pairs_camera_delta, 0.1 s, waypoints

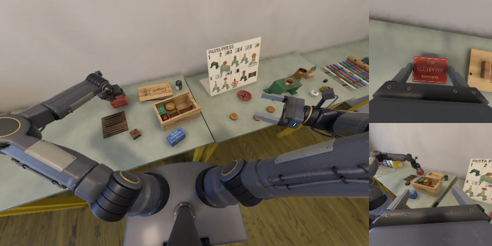R 299 -69 476, -84 -32 43, 52 -71 48, 110. L -431 -166 775, -18 6 98, 93 -33 19, 92. Base. Camera 650, 0 -51 -86

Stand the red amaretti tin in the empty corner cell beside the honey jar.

R: position x=+0 y=+0 z=+0 | L: position x=+2 y=-8 z=-13 rotation rx=+0.1 ry=-0.3 rz=-0.4 grip=-4 | base forward=+0 left=+0 turn_left=+0.0
